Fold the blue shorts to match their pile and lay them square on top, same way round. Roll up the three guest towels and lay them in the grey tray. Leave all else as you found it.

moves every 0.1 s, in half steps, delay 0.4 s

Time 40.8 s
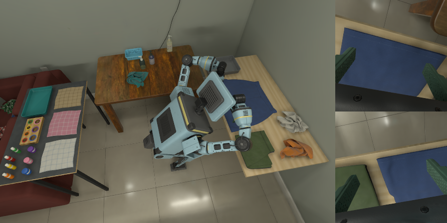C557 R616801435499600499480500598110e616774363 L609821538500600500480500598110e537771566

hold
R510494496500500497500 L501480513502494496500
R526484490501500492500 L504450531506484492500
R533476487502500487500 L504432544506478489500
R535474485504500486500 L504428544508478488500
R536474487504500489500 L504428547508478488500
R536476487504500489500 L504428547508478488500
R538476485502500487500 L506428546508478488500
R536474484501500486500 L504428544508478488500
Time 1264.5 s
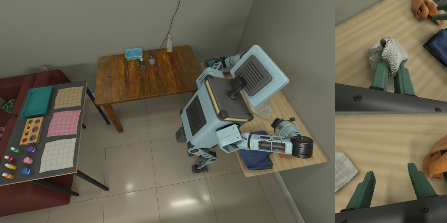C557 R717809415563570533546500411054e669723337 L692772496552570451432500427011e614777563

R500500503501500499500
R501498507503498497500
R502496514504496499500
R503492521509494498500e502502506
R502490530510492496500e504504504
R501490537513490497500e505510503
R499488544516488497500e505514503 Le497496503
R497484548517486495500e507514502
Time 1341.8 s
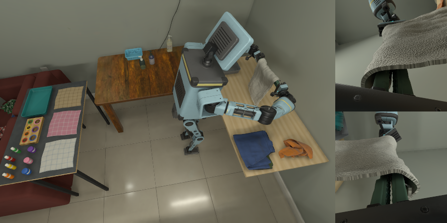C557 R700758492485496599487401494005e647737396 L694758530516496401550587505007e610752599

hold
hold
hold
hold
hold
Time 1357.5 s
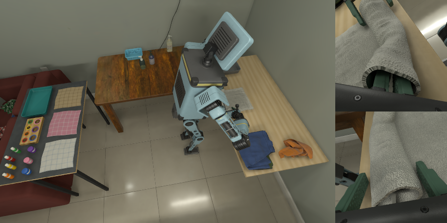C557 R629845483482554582598501521079e616783371 L624842520512552415424559525007e593757613

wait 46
R500500500500500500490
R500500500500500500490
R500500500500500500490
R500500500500500500497
hold
hold
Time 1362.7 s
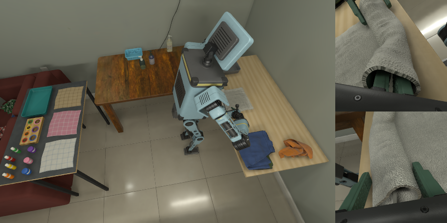C557 R629845483482554582598501521067e616783371 L624842520512552415424559525007e593757613

R500500500500500500490
hold
hold
hold
R500500500500500500490
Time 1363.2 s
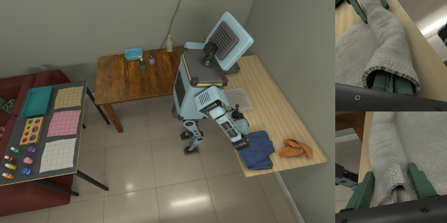C557 R629845483482554582598501521055e616783371 L624842520512552415424559525007e593757613

hold
R500500500500500500497
hold
hold
hold
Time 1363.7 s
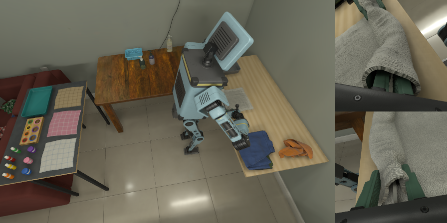C557 R629845483482554582598500521035e616783371 L624842520512552415424559525007e593757613

R500500500500500500490
hold
hold
hold
R500502500500500500490
R500502500500500500490
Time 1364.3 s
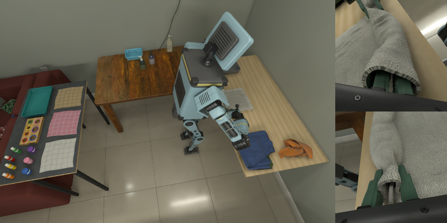C557 R629845483482554582598500521023e616783371 L624842520512552415424559525007e593757613

R500500500500500500491
R500500500500500500491
R500500500500500500492
R500502500500500500492
R500502500500500500493
hold
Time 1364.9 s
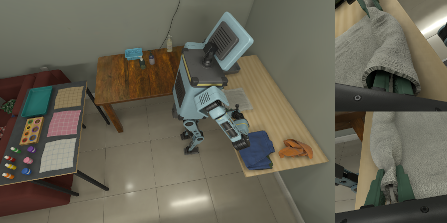C557 R629845483482554582598500522015e616783371 L624842520512552415424559525007e593757613

hold
hold
hold
hold
L500500500500500500506
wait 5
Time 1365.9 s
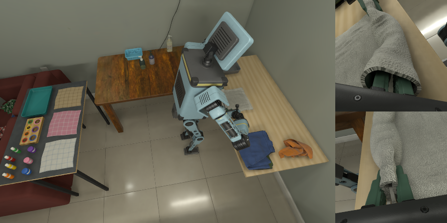C557 R629845483482554582598500522015e616784371 L624842520512552415424559525014e593757613

L501500504
L499496508e501490501
L498494515e498484504
L497492518e497482505
L497490521e494482508
L496490525e491482511
L495490528500502497500e489480512
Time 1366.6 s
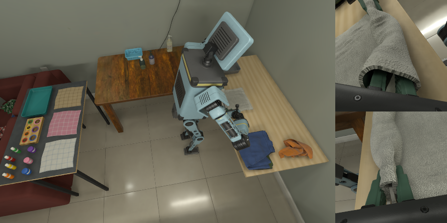C557 R629845483482554582598500522015e616783371 L624841522512552415424559525014e593755613

L495486528501504492500
L497486527501506489500
L497488527502508487500
L495490528502508487500
L496488525501508489500
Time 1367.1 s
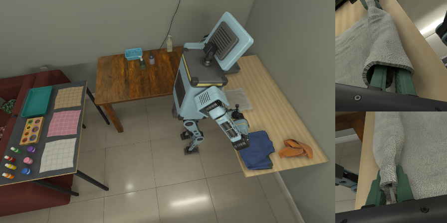C557 R629845483482554582598500522015e616784371 L622838528513552415426562526013e590750616

L496490522501508489500
L499490523502506490500
L497492521503506492500
L498492515501506492500
L498496510500504494500
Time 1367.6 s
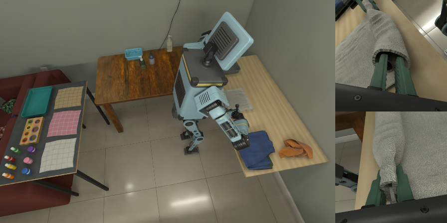C557 R629845483482554582598500522015e616784371 L621835535513551415435569532013e586746619

L500498506
hold
hold
hold
L500500500505522463507
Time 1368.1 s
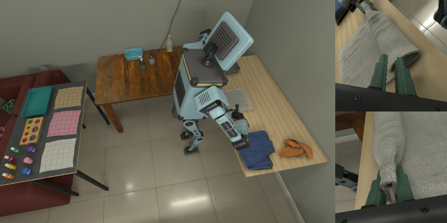C557 R629845483482554582598500522015e616784371 L621834539512552415441573536013e583744621

L500500500510546424513
L500500500513554412500e458534513
L500500500513554412506e454540511
L500502500513554412500
L500500500513554412507
L500500500514554413500
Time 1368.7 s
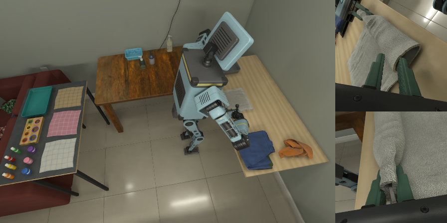C557 R629845483482554582598500522015e616784371 L621833539513552415470583546027e580746622

L500500500513554412506
L500500500513554412500
L500500500513554412507
L501500499513554412500
L500502500513554412506
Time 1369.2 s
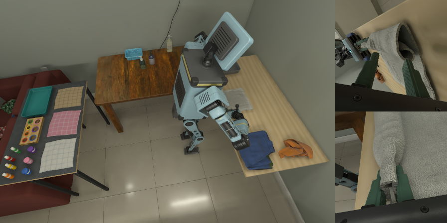C557 R629845483482554582598500522015e616784371 L621833539512552415564561547040e571753624

L500500500513556412500
L500500500513554412506
L500500500513554412500
L500500500514554410507
L500500500514554410500
